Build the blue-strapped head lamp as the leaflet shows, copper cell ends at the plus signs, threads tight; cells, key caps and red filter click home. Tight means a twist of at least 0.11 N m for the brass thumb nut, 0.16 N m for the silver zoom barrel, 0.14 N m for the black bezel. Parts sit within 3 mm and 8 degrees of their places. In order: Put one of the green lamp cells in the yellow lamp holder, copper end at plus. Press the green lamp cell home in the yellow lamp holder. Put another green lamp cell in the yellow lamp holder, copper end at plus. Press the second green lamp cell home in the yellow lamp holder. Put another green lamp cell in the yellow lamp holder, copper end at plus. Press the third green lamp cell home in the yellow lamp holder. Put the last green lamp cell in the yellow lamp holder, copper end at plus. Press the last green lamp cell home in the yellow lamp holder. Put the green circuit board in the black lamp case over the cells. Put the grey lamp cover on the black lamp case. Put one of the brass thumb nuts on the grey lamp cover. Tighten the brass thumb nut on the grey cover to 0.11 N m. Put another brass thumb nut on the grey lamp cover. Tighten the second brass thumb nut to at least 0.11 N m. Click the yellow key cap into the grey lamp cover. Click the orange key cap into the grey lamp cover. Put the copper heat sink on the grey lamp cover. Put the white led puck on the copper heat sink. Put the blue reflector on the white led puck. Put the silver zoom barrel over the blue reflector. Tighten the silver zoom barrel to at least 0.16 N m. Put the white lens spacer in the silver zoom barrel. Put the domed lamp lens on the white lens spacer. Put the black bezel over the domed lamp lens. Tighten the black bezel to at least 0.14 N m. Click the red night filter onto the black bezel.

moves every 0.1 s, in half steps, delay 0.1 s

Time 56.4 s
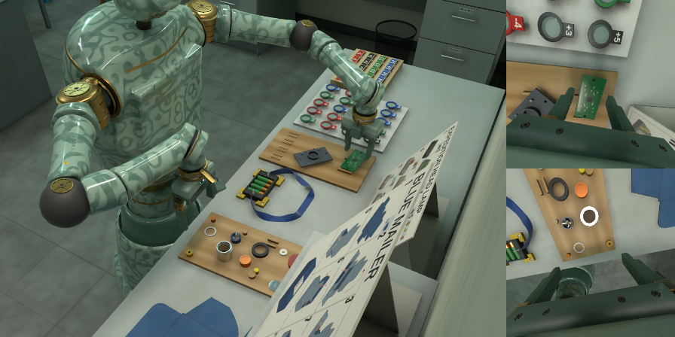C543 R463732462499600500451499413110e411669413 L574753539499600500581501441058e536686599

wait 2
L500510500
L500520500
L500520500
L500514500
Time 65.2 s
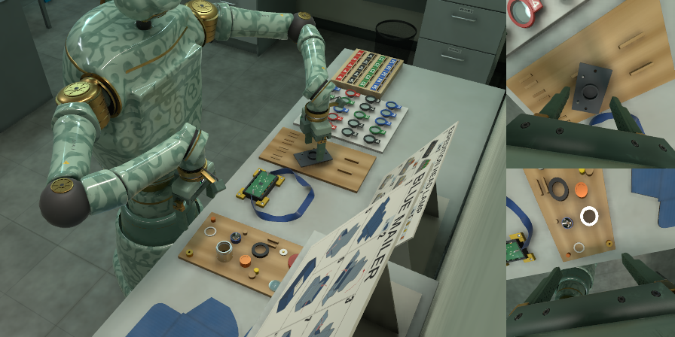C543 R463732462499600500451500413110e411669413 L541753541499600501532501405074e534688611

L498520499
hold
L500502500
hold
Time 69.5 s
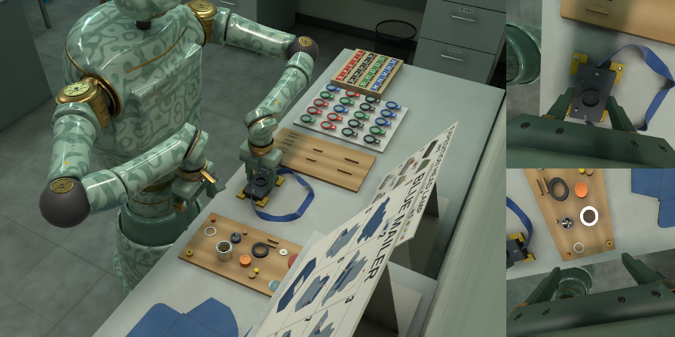C543 R463732462499600500451500413110e411669413 L501756512499600501587501450061e533687576

L500500500500500500507
hold
hold
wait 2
R497500497500478500460 L499480502
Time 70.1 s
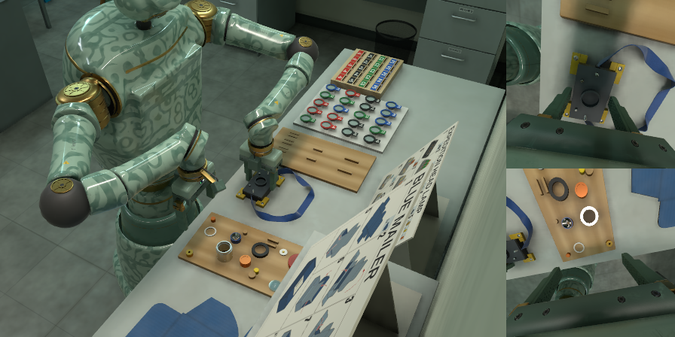C543 R463732462499600500451500413110e411669413 L501756512499600501587502450068e533687576

R494500492500452500460 L499460502
R493502489500428500460 L503444509
R490508486500410500460 L510434520
R490512484500402500500 L524428543
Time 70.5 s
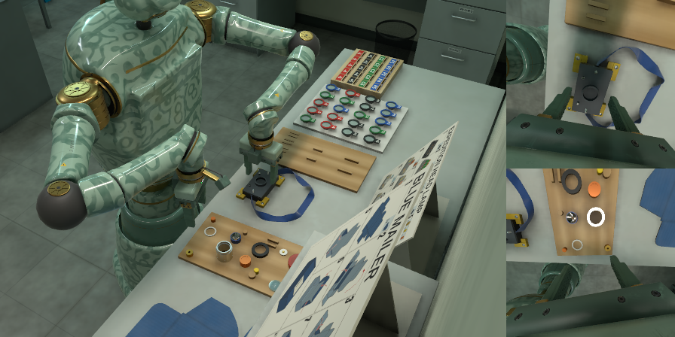C543 R462732460499600500491500400046e408672412 L502747514499600500587501450068e535679578

R490514484500400500500 L536428566500500500500
R490516484500398500500 L544436579
R490518484500398500500 L550446587
R488518484500398500500 L553456592
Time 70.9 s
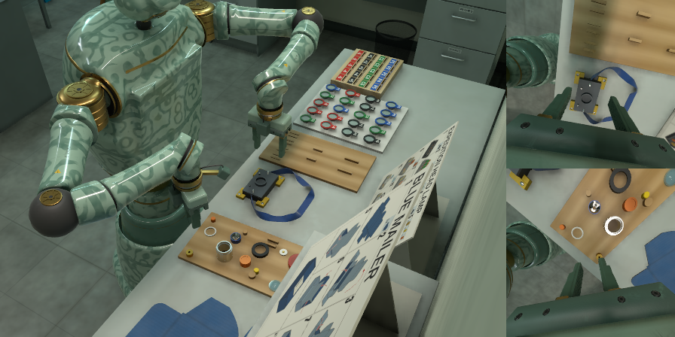C543 R459736456499600500563500422030e403677412 L511732528499600500587500450068e537669598

R488520484500398500500 L554464595
R491522482501398498500 L553472597
R490526484500398500500 L555480599
R490536484500402500500 L554488595
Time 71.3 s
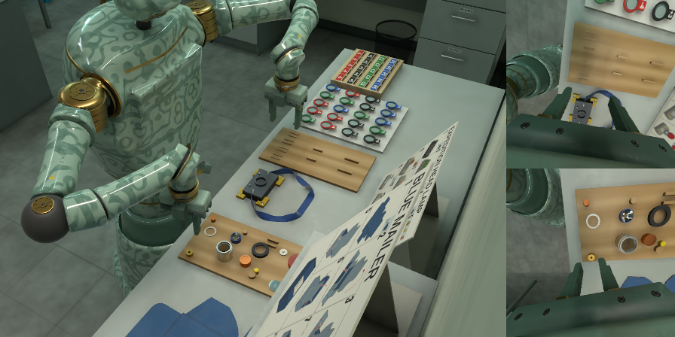C543 R457741452499600500599501489030e397681412 L522725548499600499587501450068e532667623

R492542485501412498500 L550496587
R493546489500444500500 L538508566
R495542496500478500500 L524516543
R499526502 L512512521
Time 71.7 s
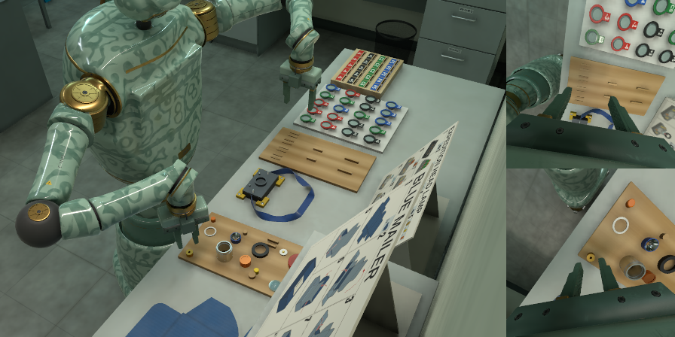C543 R456750450499600500591501540030e395686413 L532725565499600500587501450068e525669637

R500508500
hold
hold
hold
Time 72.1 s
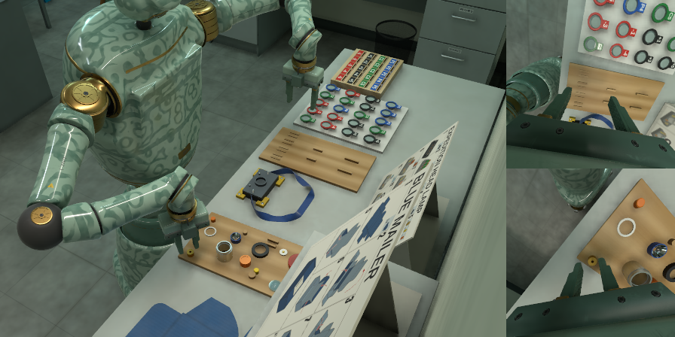C543 R456752450499600500591501541030e395687413 L533726566499600500587501450068e525669638

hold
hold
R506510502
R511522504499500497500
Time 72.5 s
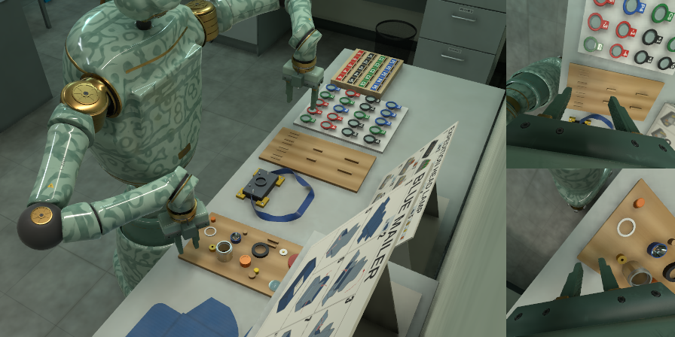C543 R456753450499600500591501541030e395687413 L533726566499600500587501450068e525669638

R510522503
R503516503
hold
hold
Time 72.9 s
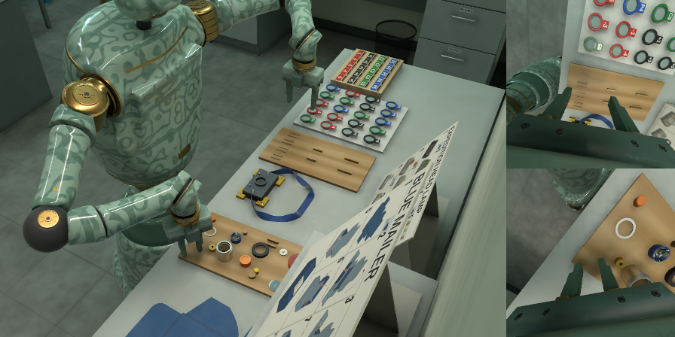C543 R457757450500600499591500541030e397689414 L533726566499600500587501450068e525669638

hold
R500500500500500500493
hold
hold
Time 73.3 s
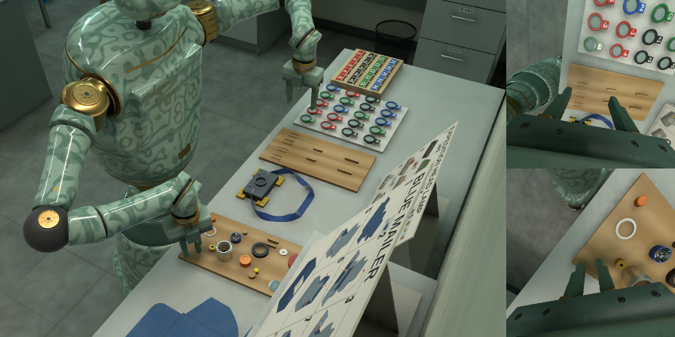C543 R457757450500600499591500541023e397689414 L533726566499600500587501450068e525669638

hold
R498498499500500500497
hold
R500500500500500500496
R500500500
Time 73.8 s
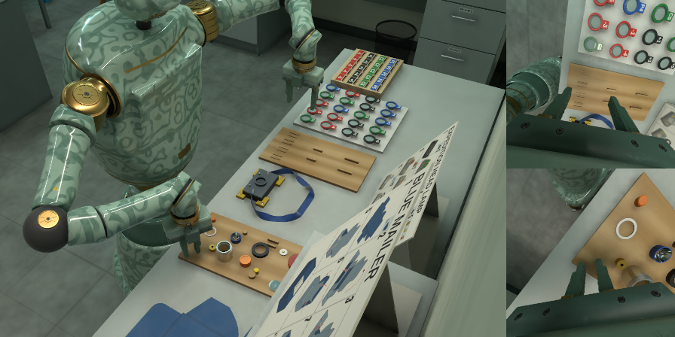C543 R457757450500600499591500541016e397689414 L533726566499600500587501450068e525669638

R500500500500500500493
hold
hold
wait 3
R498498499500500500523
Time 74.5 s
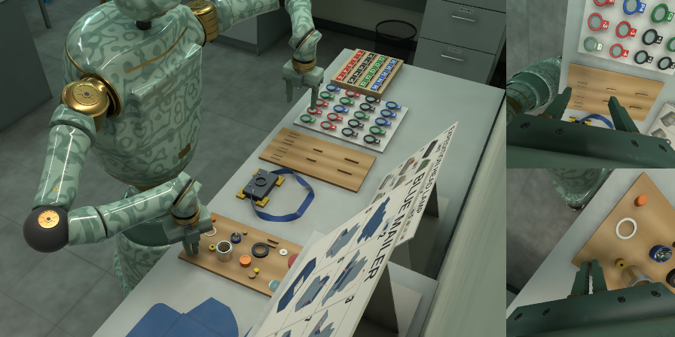C543 R457757450500600499591500541007e397689414 L533726566499600500587501450068e525669638

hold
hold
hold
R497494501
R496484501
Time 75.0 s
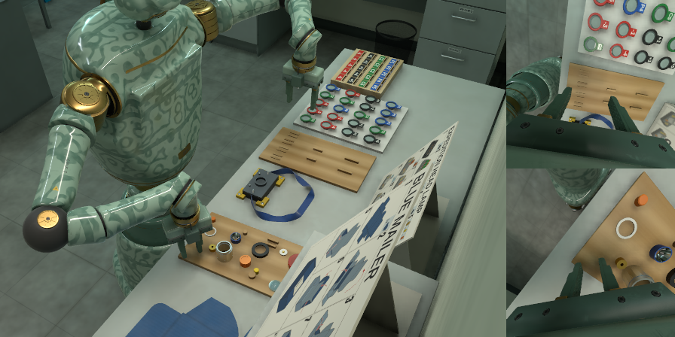C543 R457757450500600499591500541030e396689414 L533726566499600500587501450068e525669638

R494476498
R492478498
R494484498
hold
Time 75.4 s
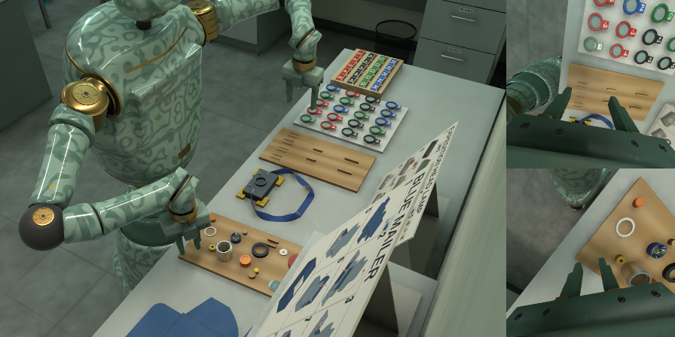C543 R456753450500600499591500541030e395687413 L533726566499600500587501450068e525669638

hold
hold
hold
hold
R510490503500482500500
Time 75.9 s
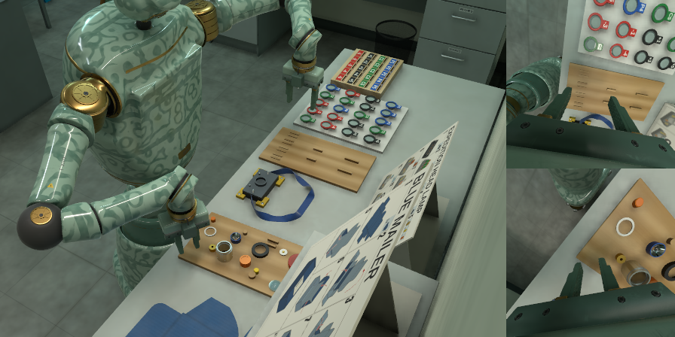C543 R456752450500600499591500541030e395687413 L533726566499600500587501450068e525669638

R521482507500458500500
R532480510500436500500
R540482513500420500500
R544486514500414500500e549502503
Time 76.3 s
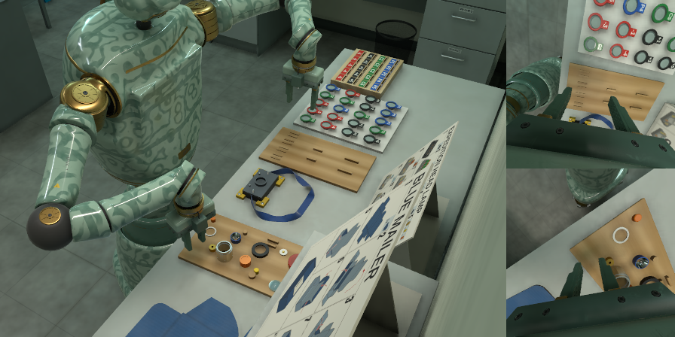C543 R463748452500600500564501577030e402687413 L533726566499600500587501450068e525669638

R542490513500420500500
R531496510500436500500
R519502506500458500500
R510502503499480497500
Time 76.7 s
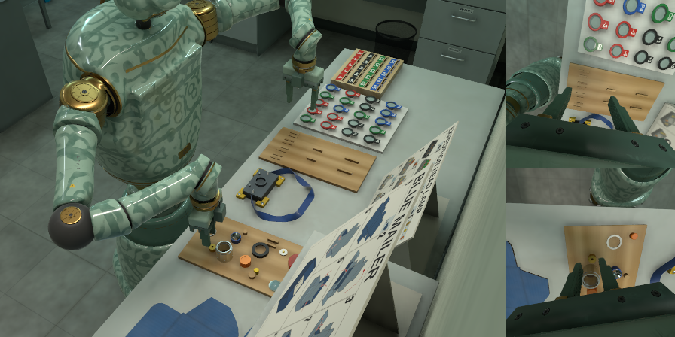C543 R470748454499600499520501598030e410689414 L533726566499600500587501450068e525669638

hold
R500500500500500500500
hold
hold
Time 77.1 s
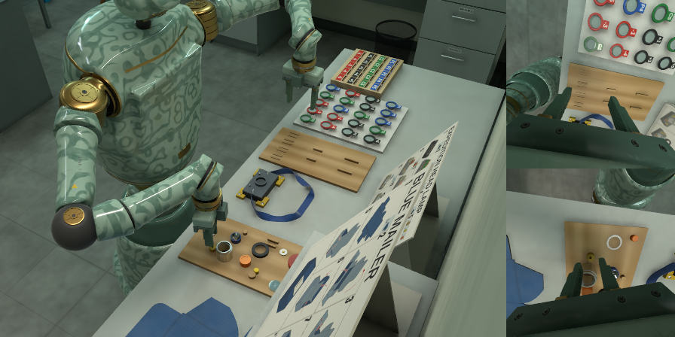C543 R470748454499600499517501598030e410689415 L533726566499600500587501450068e525669638

hold
hold
R500514500
R500528500
R500534500
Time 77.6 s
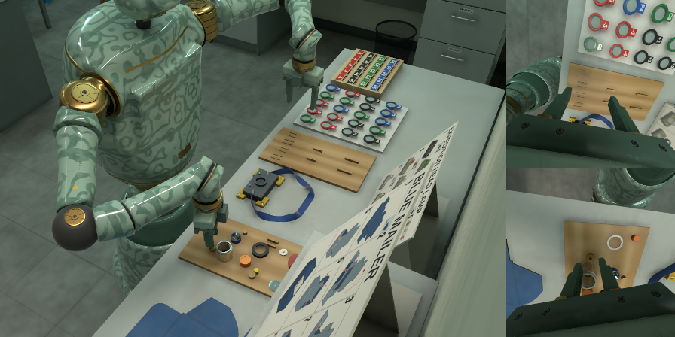C543 R470751454499600499518501598030e410691415 L533726566499600500587501450068e525669638

R499534502
R497528501501500498500
R498516499
R498506499
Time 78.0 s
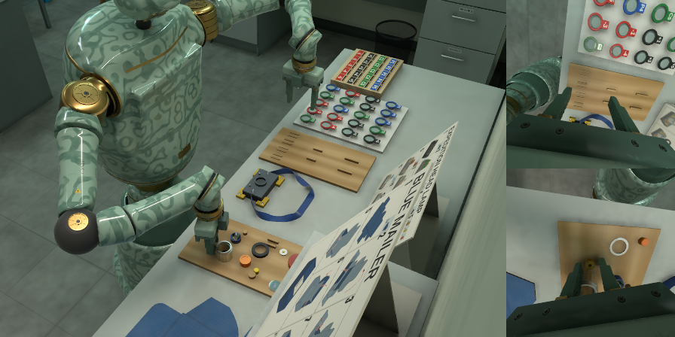C543 R470757454500600499518501598030e410694416 L533726566499600500587501450068e525669638

R500502500
hold
R500498500500500500493
hold
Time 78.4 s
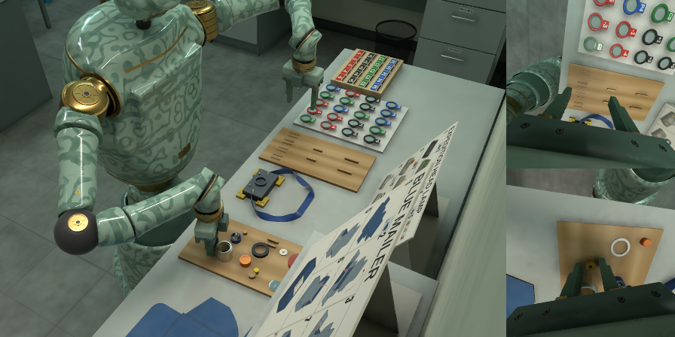C543 R470757453500600499518501598030e410694416 L533726566499600500587501450068e525669638

hold
hold
R499500502500500500496
hold
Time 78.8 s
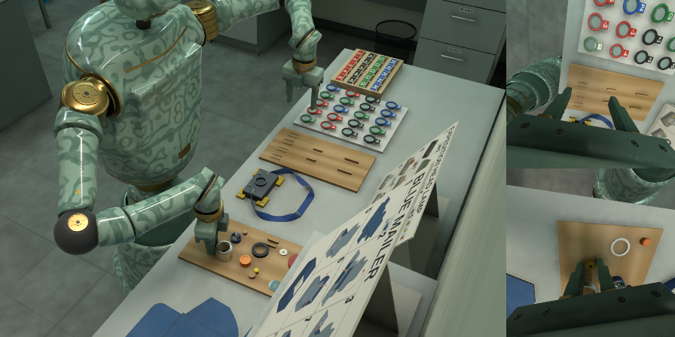C543 R470757454500600499518501598019e410694416 L533726566499600500587501450068e525669638

hold
R498498499500500500497
hold
hold
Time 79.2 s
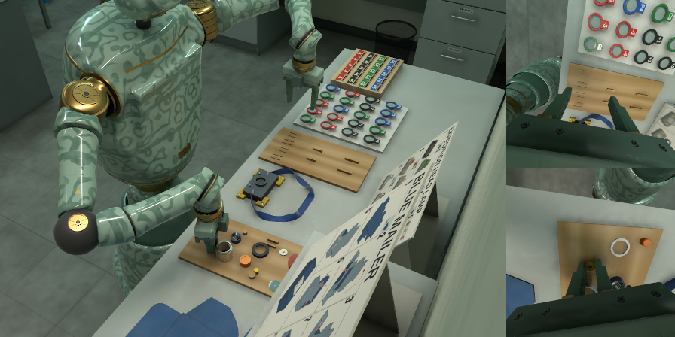C543 R470757454500600499518501598018e410694416 L533726566499600500587501450068e525669638

R500500500500500500491
hold
hold
hold
R499478502
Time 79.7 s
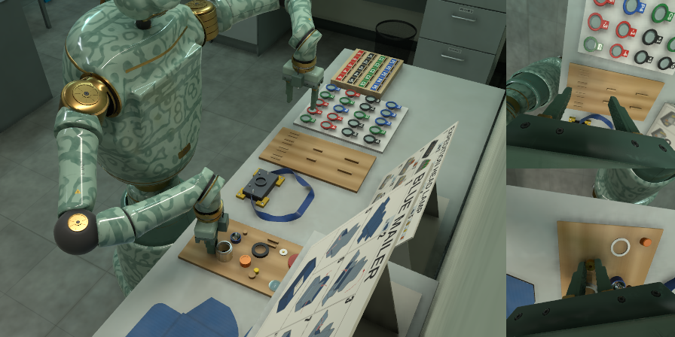C543 R470757453500600499518501598017e410694416 L533726566499600500587501450068e525669638

R500458500
R498452499
R501454504500496500500
R514460528500480500500
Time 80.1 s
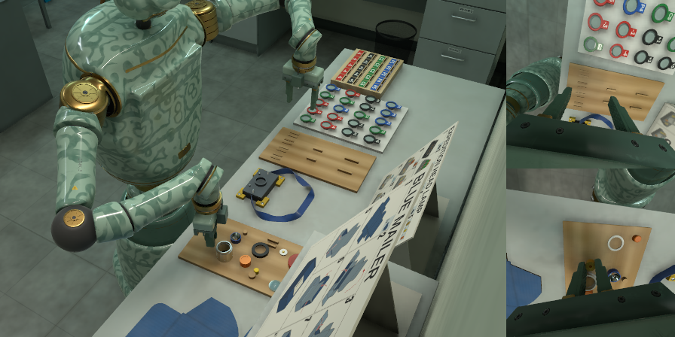C543 R470748454500600499516500599017e410689415 L533726566499600500587501450068e525669638

R529468555499462502500
R544478581499444502500
R553488597500432500500
R556494602500428500500
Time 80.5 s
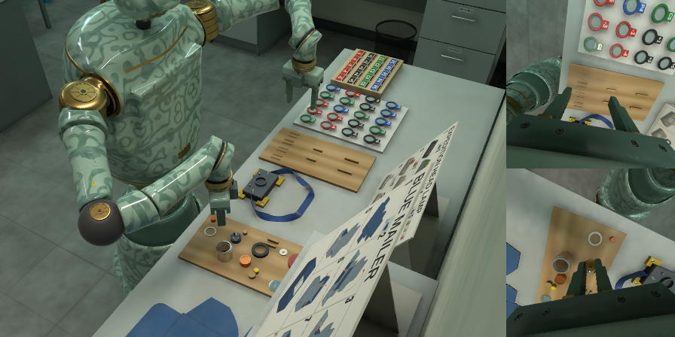C543 R480743470499600499477501597017e429690420 L533726566499600500587501450068e525669638

R555498603500428500500
R557502606503426499500
R557504606503426499500
R555508603501428498500
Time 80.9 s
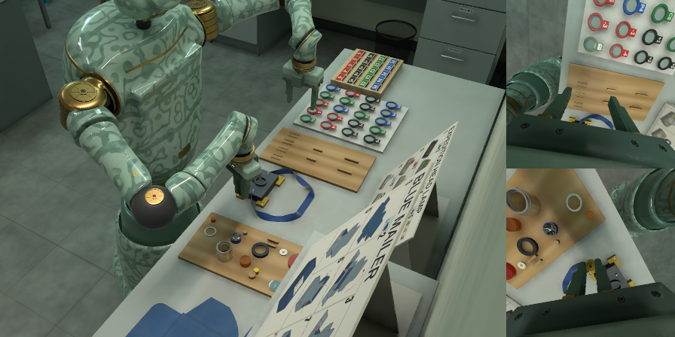C543 R492743493499600499428500570017e451694435 L533726566499600500587501450068e525669638

R555512603501428498500
R555516599503430499500
R551520592503434499500e541542595
R537524568501452496500
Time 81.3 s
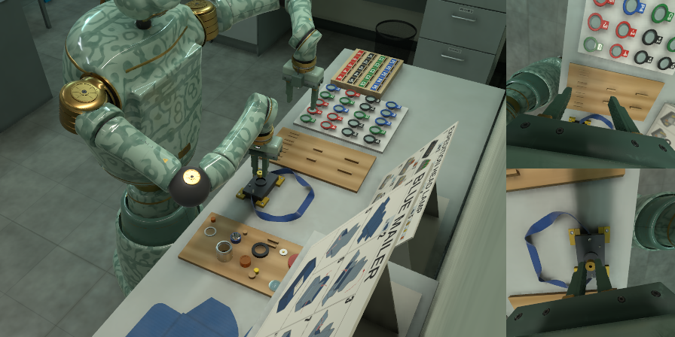C543 R504747514498600499403499524017e464700456 L533726566499600500587501450068e525669638

R524524543501470496500
R510514520501486498500
hold
hold
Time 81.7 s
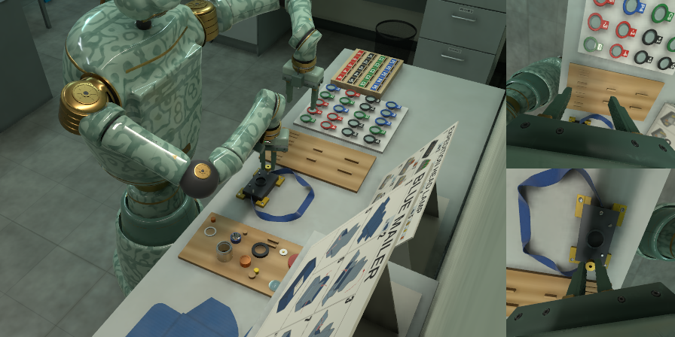C543 R508750520500600499400500510017e466704463 L533726566499600500587501450068e525669638

hold
hold
R500500500
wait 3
R498502499
R500504500
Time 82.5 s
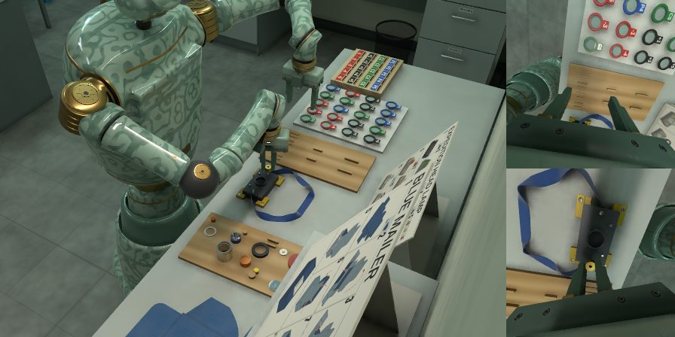C543 R508750520500600499401500510017e465704463 L533726566499600500587501450068e525669638

R500506500
R500510500
R498512499
R498512499
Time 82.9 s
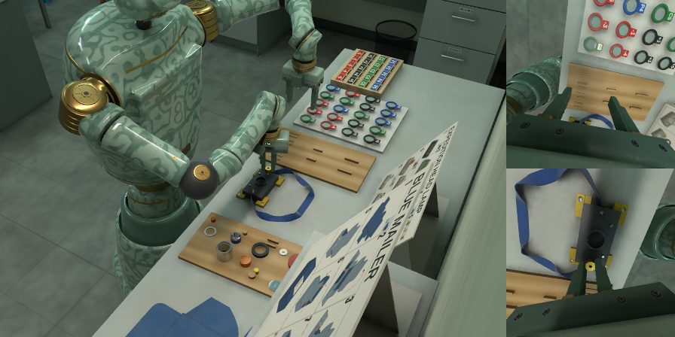C543 R508752520500600499401500510017e465706463 L533726566499600500587501450068e525669638

R500508500
hold
R500500500500498500500
hold
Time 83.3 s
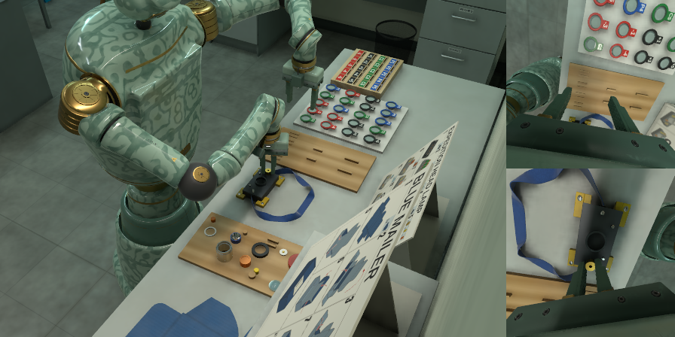C543 R508754520500600499401500510017e464706464 L533726566499600500587501450068e525669638

hold
R500500500500542500500
R500500500500584500500
R500500500500600500500
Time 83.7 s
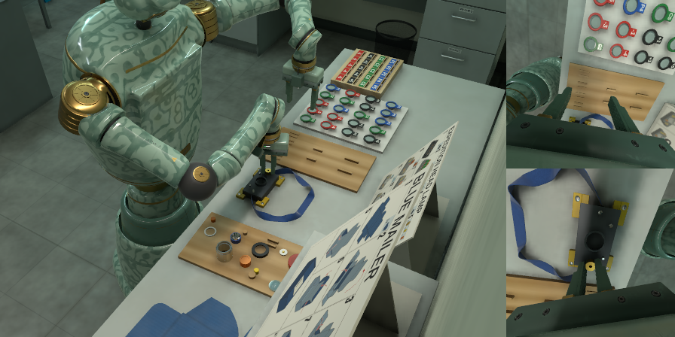C543 R508754520500600499405500531017e465704463 L533726566499600500587501450068e525669638

R500500500500606500500
R500500500502610501500e504486495
R500500500500612500500
R500500500500612500500
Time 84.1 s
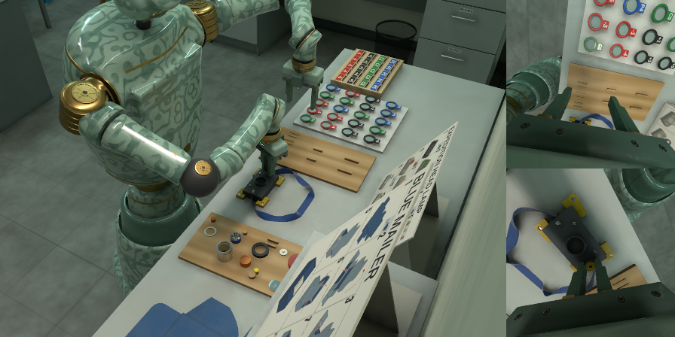C543 R508753520500600499458501591017e467700462 L533726566499600500587501450068e525669638

R498500499500612500500
R498500499500612500500
R498500499500612500500e506484495
R498500499500612500500
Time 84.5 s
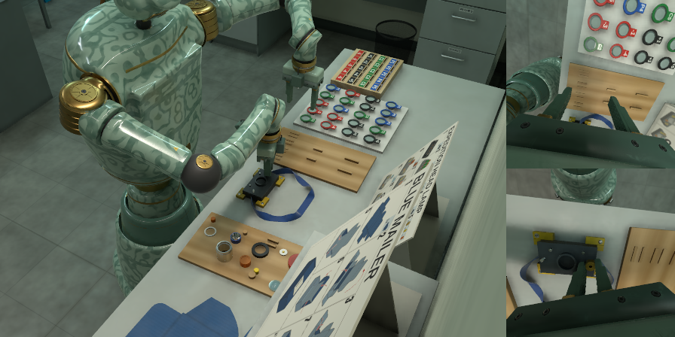C543 R508753520500600499541501591017e468695460 L533726566499600500587501450068e525669638

R498500499500610500500
R498502499500610500500
R498502499500612500500
R498502499500612500500
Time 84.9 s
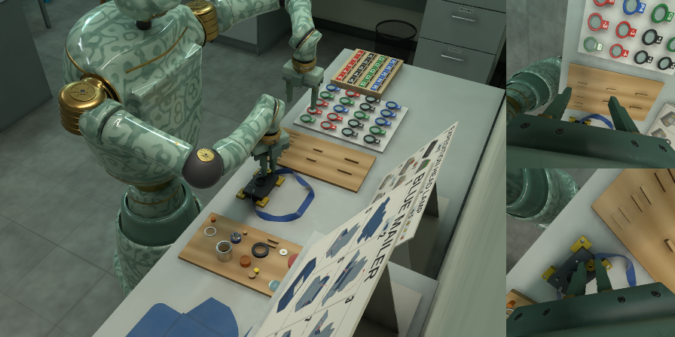C543 R508753520500600499595500530017e469690460 L533726566499600500587501450068e525669638

R497502501500612500500
R497502501500610500500
R497502501500612500500e503482503
R497502501500612500500
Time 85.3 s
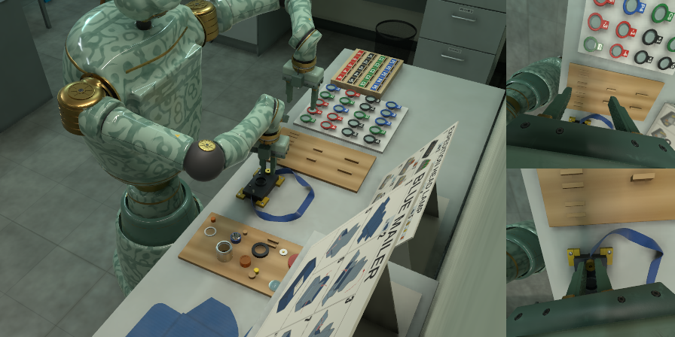C543 R508753520500600499585499448017e471685460 L533726566499600500587501450068e525669638

R499502502500610500500
R499502502500610500500
R499502502502610501500
R499502502502610501500
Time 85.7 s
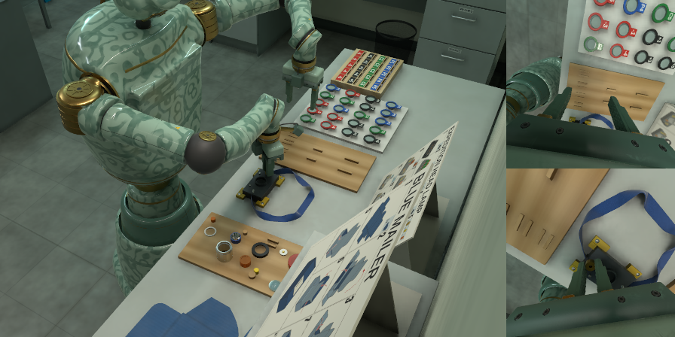C543 R508753520500600499517499401017e472679461 L533726566499600500587501450068e525669638

R500502500500612500500
R500502500500612500500
R500500500500610500500
R500500500500598500500
